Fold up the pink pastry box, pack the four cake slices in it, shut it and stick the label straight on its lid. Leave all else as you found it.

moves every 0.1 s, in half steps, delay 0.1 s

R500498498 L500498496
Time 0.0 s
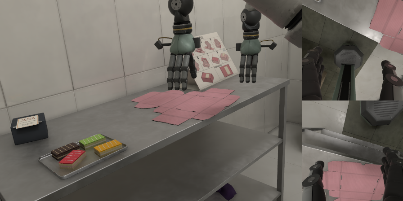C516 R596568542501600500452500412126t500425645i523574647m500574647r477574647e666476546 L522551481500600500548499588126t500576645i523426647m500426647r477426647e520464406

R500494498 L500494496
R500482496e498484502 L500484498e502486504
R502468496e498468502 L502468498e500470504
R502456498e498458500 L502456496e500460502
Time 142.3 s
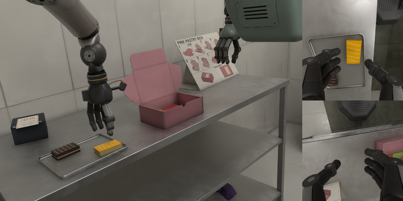C516 R576553556486599490422483440053t500464645i523535647m500535646r477534647e658464565 L453580465500600500557500418054t500536645i523465646m500465646r477466646e448476399

hold
hold
hold
hold
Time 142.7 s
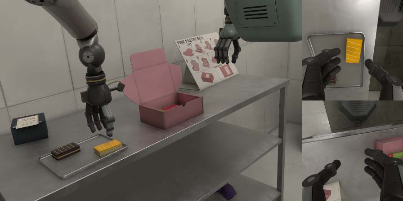C516 R577553556486599490422483440053t500464645i523535647m500535646r477534647e658464565 L452580465500600500557500418054t500536645i523465646m500465646r477466646e448476399

L502498496
L504498498
hold
hold
hold
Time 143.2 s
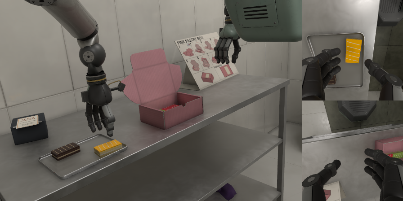C516 R577553556486599490422483440053t500464645i523535647m500535646r477534647e658464565 L453580465500600500557500418054t500536645i523465646m500465646r477466646e448476399

L502522496e499506510
L502548496500502500500e498512516
L502552496
L502546498
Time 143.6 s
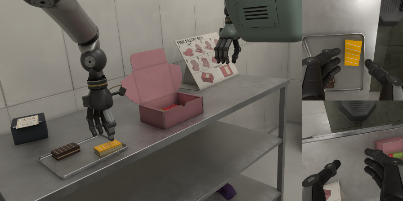C516 R577553556486599490422483440053t500464645i523535647m500535646r477534647e658464565 L453587465500600500557500418054t500537645i523465646m500465646r477466646e448478401

L502538498
L500528498
L498514502
L495502509
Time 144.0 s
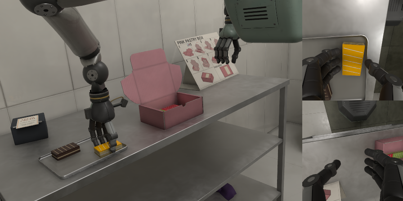C516 R576553556486599490422483440053t500464645i523535647m500535646r477534647e658464565 L453595465500600500557500418054t500537645i523465646m500465646r477466646e448481403

L492498513
L492500513t500499500
L493500511
L493500509t500498500
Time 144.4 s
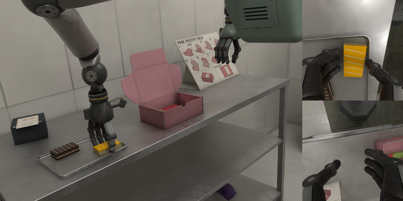C516 R577553556486599490422483440053t500464645i523535647m500535646r477534647e658464565 L451595467500600500557500418056t500538645i523465646m500465646r477466646e448482406

L498506502t500497500
L503512494
hold
L502510496t500501500i500503500m500503500r500503500
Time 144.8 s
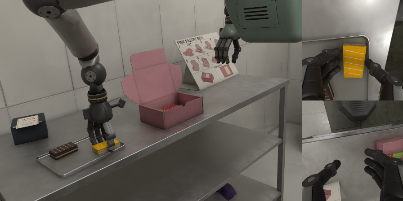C516 R577553556486599490422483440053t500464645i523535647m500535646r477534647e658464565 L451595468500600499557499418054t500537644i523465646m500465646r477466646e448482407

Li500505500m500505500r500505500
L500510496
Li500505500m500505500r500505500
Li500505500m500505500r500505500
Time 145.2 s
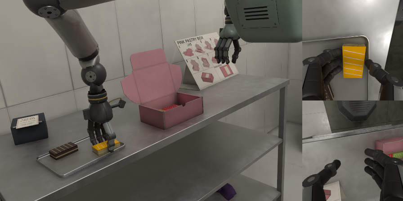C516 R577553556486599490422483440053t500464645i523535647m500535646r477534647e658464565 L451595468501600499556499417050t500537644i523469646m500469647r477470647e448482407

Lt500498501i500501500m500501500r500501500
Lt500497501
Li500499500m500499500r500499500
hold
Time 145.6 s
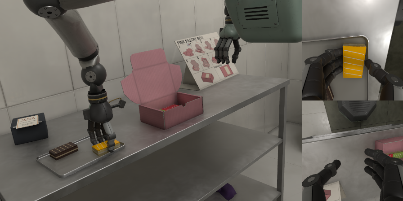C516 R577553556486599490422483440053t500464645i523535647m500535646r477534647e658464565 L451595468501600499557499418047t500536644i523471646m500471647r477472647e448482407

hold
Li500501500r500501500
Lm500501500
hold
Lt500498501
hold
hold
Lt500497500
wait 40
L500498498
L500486498
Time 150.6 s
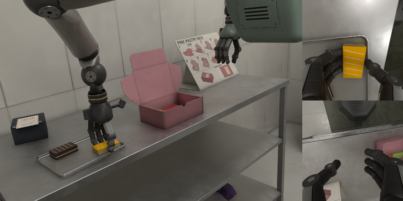C516 R577553556486599490422483440053t500464645i523535647m500535646r477534647e658464565 L451595468501600499557499418046t500535644i523472646m500472646r477472647e448482407

L502466500
L506448501502504502500i500501500m500501500r500501500e499474492
L519442512502512500500e497468506
L534446524500522500500t500500501e500476518
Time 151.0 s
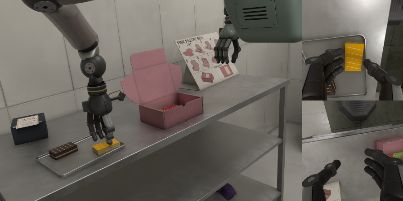C516 R576553556486599490422483440053t500464645i523535647m500535646r477534647e658464565 L453586469500600501553501415043t500533644i523472646m500472646r477473646e447477405

L548452540500532500500t500496501i500502500m500501500r500501500e498482538
L557458551500538500500m500501500
L564464555498540500500t500495500i500501500
L568468556498540500500t500498499i500501500m500502500r500502500
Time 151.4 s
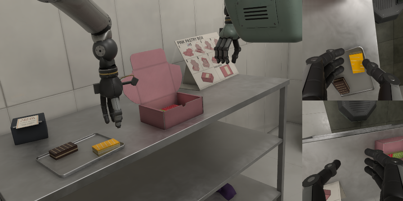C516 R576553556487599490422483440053t500464645i523535647m500535646r477534647e658464565 L464577479500600500529500404039t500530645i523474646m500473646r477474646e447473415

L568470558500540500500t500499500m500501500r500500501
L568472558500540500500t500499500r500499500e515480582
L568476560500540500500r500499500
L570480560500540500500
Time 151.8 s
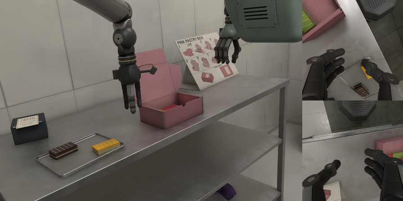C516 R577553556486599490422483440053t500464645i523535647m500535646r477534647e658464565 L480571493500600500498500400037t500529645i523474646m500474646r477474647e450470432

L570484562500540500500i500499500
L570486562500540498500e535476584
L570492560500540498500e545468588
L570496560502540500500e547478582
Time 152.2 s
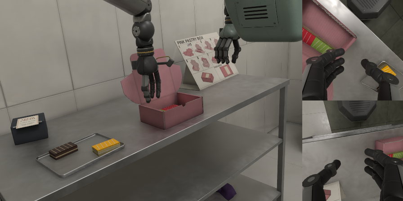C516 R577553556486599490422483440053t500464645i523535647m500535646r477534647e658464565 L495568507500600500468500405036t500528645i523474646m500474646r477474647e458465451

L570502562502540500500e553494580
L568506560500540500500
L568512560500542500500
L568518558500542500500
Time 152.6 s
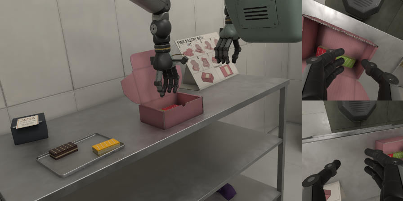C516 R577553556486599490422483440053t500464645i523535647m500535646r477534647e658464565 L511570521500600500440499420036t500528645i523473646m500474646r477474647e470465468

L560526553502538500500
L551528544502532500500
L531518526500518500500
hold
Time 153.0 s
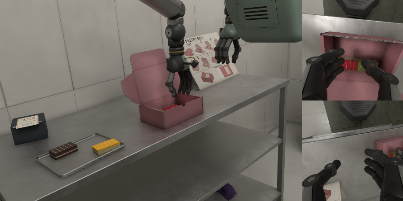C516 R577553556486599490422483440053t500464645i523535647m500535646r477534647e658464565 L522575531499600499423499436036t500528645i523473646m500474646r477474647e481469479

L498498496502500498500
hold
hold
hold
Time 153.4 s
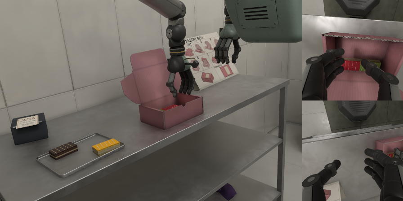C516 R577553556486599490422483440053t500464645i523535647m500535646r477534647e658464565 L521575531500600500423500436036t500528645i523473646m500474646r477474647e481469478

L502498498
L487492487500492500500t500504500i500496500m500496500r500496500e493492493
L464482466500476502500t500507500i500493500m500492500r500493500
L442478447498464502500t500510500i500490500m500489500r500490500
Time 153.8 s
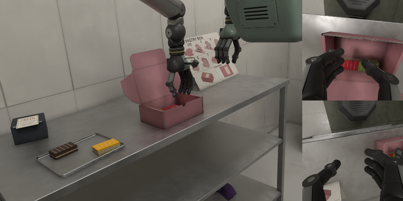C516 R577553556486599490422483440053t500464645i523535647m500535646r477534647e658464565 L518573528499600500429499430042t500531645i523471646m500471647r477471647e477467476

L429484436498458502500t500512500i500489500m500488500r500489500
L423490431498454502500t500513500i500488500m500488500r500488500
L425496431498454502500i500490500m500491500r500490500e445496433
L425498433496454502500t500507500i500494500m500494500r500494500e449496432
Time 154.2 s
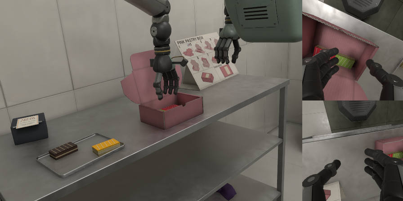C516 R577553556486599490422483440053t500464645i523535647m500535646r477534647e658464565 L502571514499600498456498410067t500543645i523458647m500458647r477458647e464466461

L425498433496454502500e452502428
L423500433496454502500e458502427
L423504433496456500500e462504425
L423504435498456500500e466506424
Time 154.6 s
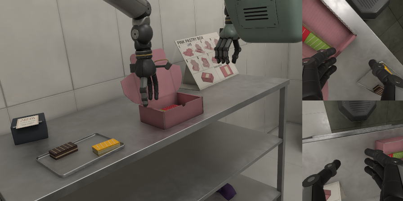C516 R577553556486599490422483440053t500464645i523535647m500535646r477534647e658465565 L485571500500600495489495401073t500546645i523455647m500455647r477456647e455467445

L423506435498454500500
L425510433496456500500
L425512435496456500500
L425514435496454500500
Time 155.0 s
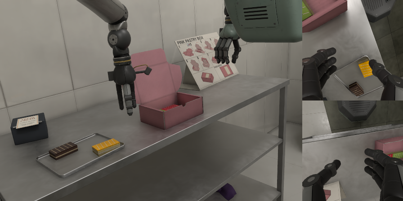C516 R577553556486599490422483440053t500464645i523535647m500535646r477534647e658464565 L468573486502600493524493403073t500546645i523455647m500455647r477456647e449469427

L428516438496456500500e489506438
L430520440498460500500
L436520445498462500500
L454516459498470500500
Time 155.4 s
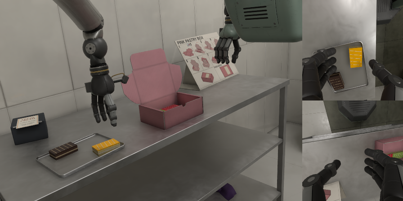C516 R577553556486599490422483440053t500464645i523535647m500535646r477534647e658464565 L451578471506599492555490417073t500546645i523455647m500455647r477456647e447471413

L480506482
L496500496
hold
hold
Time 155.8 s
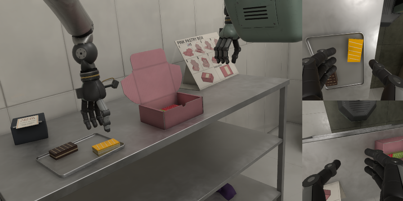C516 R577553556486599490422483440053t500464645i523535647m500535646r477534647e658464565 L449579470506599492558490419073t500546645i523455647m500455647r477456647e447472411

hold
L502524498
L502548498
L502556496500502500500
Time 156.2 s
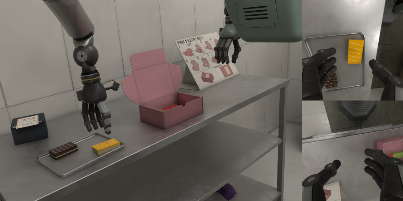C516 R577553556486599490422483440053t500464645i523535647m500535646r477534647e658464565 L449584470506599492558490419074t500546645i523455647m500455647r477456647e447475412

L500548498
L502538498e502512516
L502526498e500508518
L502522498e500514514
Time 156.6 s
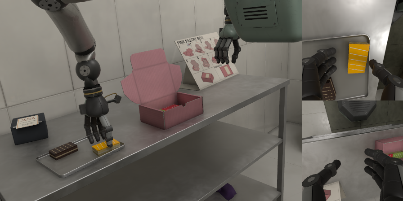C516 R576553556486599490422483440053t500464645i523535647m500535646r477534647e658464565 L449593470506599492557490419074t500546645i523455647m500455647r477456647e447478416

L500520498t500498500i500502500m500502500r500501500
L498512502500500500500i500501500m500501500
L496508502t500494500i500502500m500502500r500502500
L496508504496500498500t500490499i500504500m500504500r500504500
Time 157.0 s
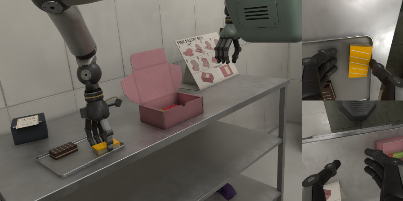C516 R577553556486599490422483440053t500464645i523535647m500535646r477534647e658464565 L449595471506600492557490419069t500545645i523458646m500458646r477458646e448480416

L495508506i500504500m500504500
L496506504496500498500t500489499i500505500m500505500r500505500
L496506502494500497500t500489499i500506500m500506500r500506500
L498506500t500489499i500506500m500506500r500506500
